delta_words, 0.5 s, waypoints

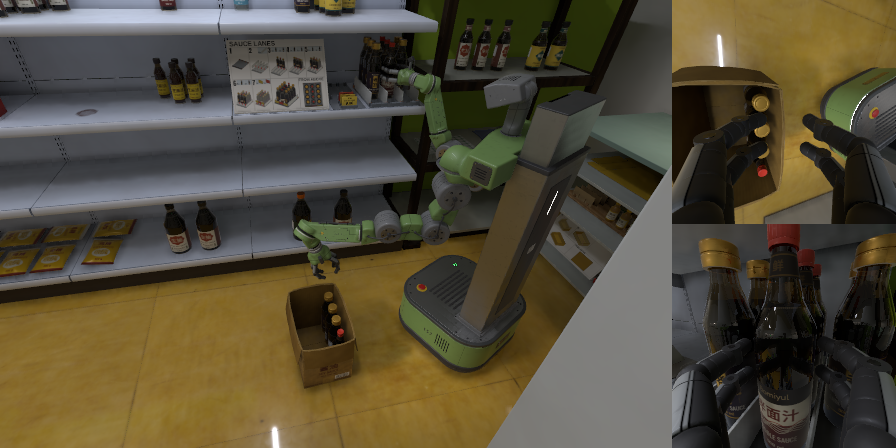R 269 451 1817, -61 -1 79, 79 -1 61, 72, tips 18 -43 147, 18 45 147, -18 45 147, -18 -44 146. L -3 1087 1107, 35 93 10, 89 -36 26, 39, tips 19 28 146, 18 -27 147, -18 -27 146, -18 28 146. Base. Camera 1489, 2 60 80, 100 -3 0

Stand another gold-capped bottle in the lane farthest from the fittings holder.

R right 15 up 2 near 21 tipnear 1 open 2t500497500i500500500m500500500r500500501 L right 0 close 1t500500500i500500500m500500500r500500500 B500500500
